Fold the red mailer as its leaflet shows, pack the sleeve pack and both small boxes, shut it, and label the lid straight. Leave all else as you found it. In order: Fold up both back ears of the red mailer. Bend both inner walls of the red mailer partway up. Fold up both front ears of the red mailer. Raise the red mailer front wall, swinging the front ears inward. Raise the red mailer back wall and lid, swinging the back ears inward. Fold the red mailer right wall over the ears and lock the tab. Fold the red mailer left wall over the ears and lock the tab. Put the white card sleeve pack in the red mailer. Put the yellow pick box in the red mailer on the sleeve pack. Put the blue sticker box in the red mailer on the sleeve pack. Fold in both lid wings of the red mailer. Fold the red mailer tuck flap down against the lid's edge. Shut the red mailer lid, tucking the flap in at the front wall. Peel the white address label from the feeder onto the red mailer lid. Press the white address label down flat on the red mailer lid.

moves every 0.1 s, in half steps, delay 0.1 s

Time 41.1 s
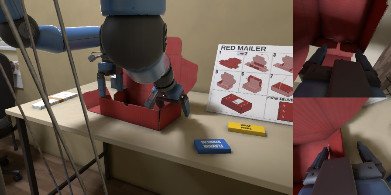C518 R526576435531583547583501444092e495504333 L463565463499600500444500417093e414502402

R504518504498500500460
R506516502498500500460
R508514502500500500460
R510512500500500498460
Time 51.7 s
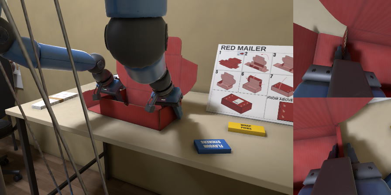C518 R527580435536585540584489447032e496504337 L470579473531583547583500445007e404504389

R504506502510506498500
R502496504514506504500
R502486504516506510500
R502486504512504506500
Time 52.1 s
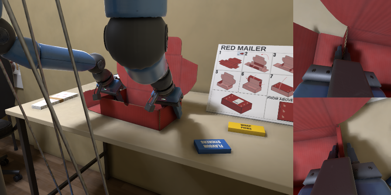C518 R526579436532584543584496446032e495505336 L470579474531583547583500444007e403504388

hold
R500498500504500500500
hold
hold
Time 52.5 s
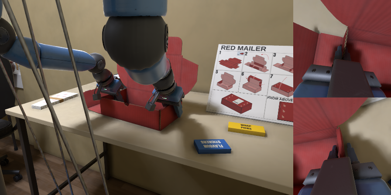C518 R526577436531583546583500445032e495505334 L470579474531583547583500444007e403504388

R500458500 L500500500500500500517
R498416500 L500498500
R494400502 L500494498
R488408504498500500528 L498486498
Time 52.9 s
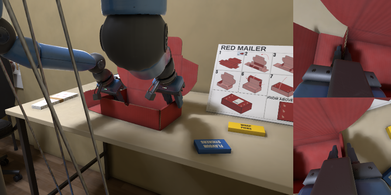C518 R526565436531583547583500445032e495504331 L470579474531583547583500444018e403504388

R468436511490500506500 L498454500
R448468517480500512500 L496420504
R433492522474500517500 L494406506
R427508524470500519500 L488408508500500500476
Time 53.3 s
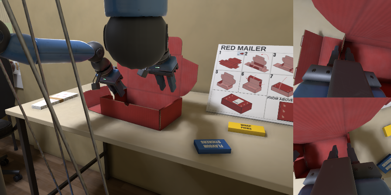C518 R520554438527587541583500445032e495504335 L470569474531583547583500444024e401504386

R429516522470500519500 L469426523498500498500
R436526518472500519500 L445448537494500494500
R448552515478500515500 L429474546494500490500
R462576515486500510500 L423494552494500490500
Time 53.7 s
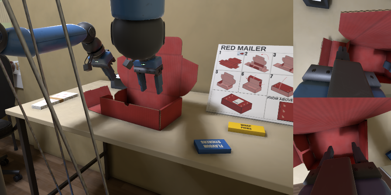C518 R503559443513597519583500444060e495503351 L461552480534583544583496444000e400504385

R476588511490500508500 L421506552494498490500
R488590506494500506500 L425516550494498492500
R494570502 L443544537498500496500
R498544500500500502500 L463572525
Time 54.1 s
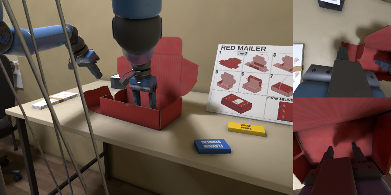C518 R498578445508599512583500444060e495501360 L444554491539582541583488445000e401504389

R500534500 L480590512502500502500
R502532500 L492588504502498504500
R502528496 L498556500
R502528496 L502522500500500502500
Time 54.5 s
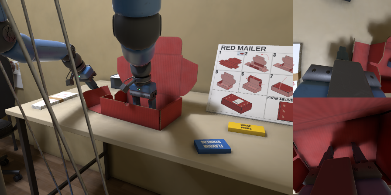C518 R498582446508599512583500444060e495500363 L440572493539582542583489445000e402504393

hold
hold
L502502504
R502528496500500500500
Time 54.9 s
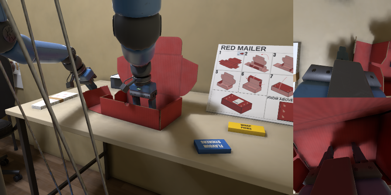C518 R498582446508599512583500444060e495500363 L441573493538582542583490445000e402504393

L502504506
L502504508
L502504508
hold
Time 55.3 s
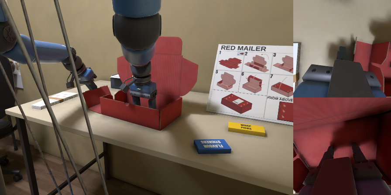C518 R498582446508599512583500444060e495500363 L441573493538582542583490445000e402504394

hold
L518520500496500496500
L536534493492500490500
L540530489490500484500
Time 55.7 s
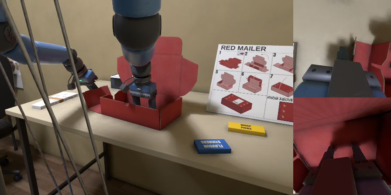C518 R498582446508599512583500444060e495500363 L443576492540582540582487445000e402504395

L534518487488500480500
L530512485
L526506485496500496500
L518498490
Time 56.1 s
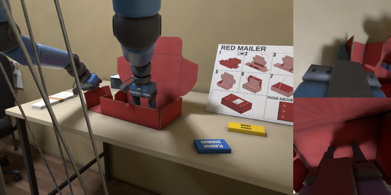C518 R498582446508599511583500444060e495500363 L450579489548580535581475446000e403503397

L512490496
L510480498
L514472496
L518468492
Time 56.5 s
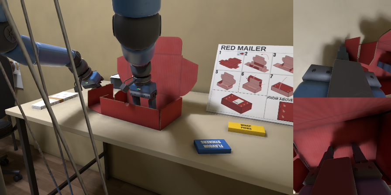C518 R498582446508599511583500444060e495500363 L452575487548580535581475447000e403504395

L524464489
L530464485
L536468481
L541474477
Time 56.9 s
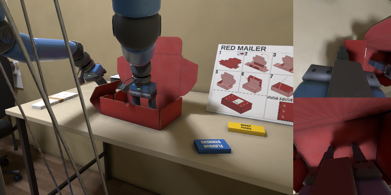C518 R498582446508599512583500444060e495500363 L456567484548580535581475447000e402504391

L547478473498500498540
L547488473498500498540
L543498477500500502540
L530506485504500508540
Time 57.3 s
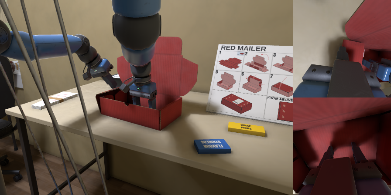C518 R498582446508599512583500444060e495500363 L465561478548580536581475447000e401504388

L516510494506502512540
L510510498508502516540
R500528496 L512514496510500520540
L510514498512500520540
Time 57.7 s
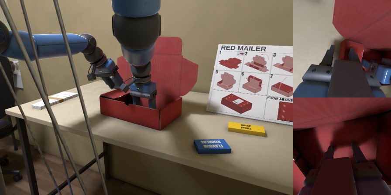C518 R498582446508599512583500444060e495500363 L468562476541582541582486445057e401504387

L508516500510500518531
L506528500506500514500
L508540500504500508500
L508550500
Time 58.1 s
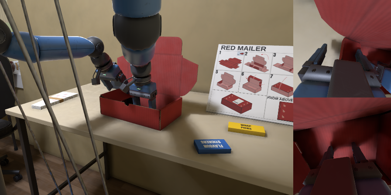C518 R498582446508599512583500444060e495500363 L470566475531583546583500445094e402504387

L508554500500500502460
L502554502500500502460
L500544506500500500460
L500530506
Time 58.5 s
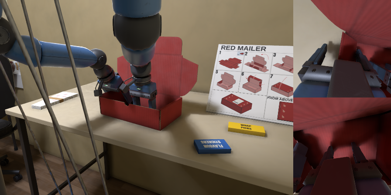C518 R498582446508599512583500444060e495500363 L471577475531583547583500445094e404504389

L500522506
L498520508502498498460
L494516510502498498460
L494516512502500496460
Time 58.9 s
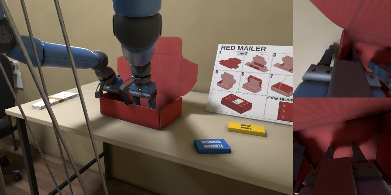C518 R498582446508599512583500444060e495499364 L472578474529584546583501445055e405504390

L494514512504500496460
L492514512504500498466
L496514510
L502512506
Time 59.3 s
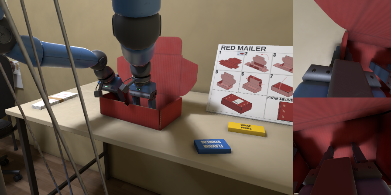C518 R498582446508599512583500444060e495500364 L471577475530584546584500445015e405504390

hold
hold
hold
hold
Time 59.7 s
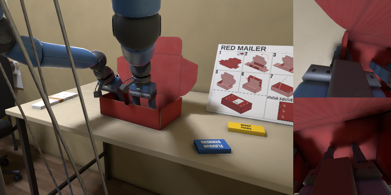C518 R498582446508599512583500444060e495500363 L471577475530583546583500445013e405504390

hold
hold
hold
hold
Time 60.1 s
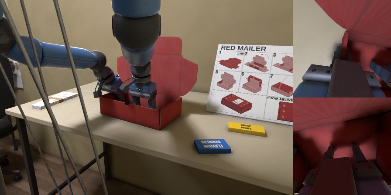C518 R498582446508599512583500444060e495500363 L471577475530583546583500445013e405504390

L504510504
hold
hold
L502512504506500506507
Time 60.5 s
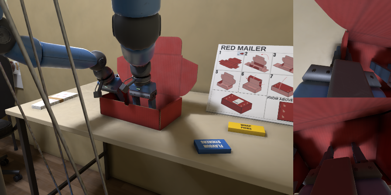C518 R498582446508599512583500444060e495500363 L471577475530583546583501445013e405504390

L500514506508500512500
L500520506508498510500
L502528506
L502532504506498506507
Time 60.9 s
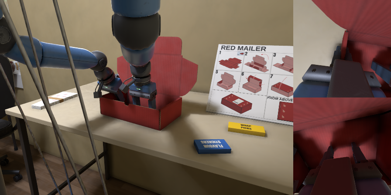C518 R498582446508599512583500444060e495500363 L470578475528583548583504444014e405504390

L502538504504498506507
L502540504
L504540504504500502507
hold
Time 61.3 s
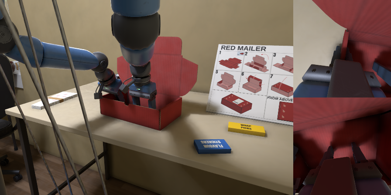C518 R498582446508599513583500444060e495500364 L470579475526583548583506445016e406504391

hold
hold
hold
hold
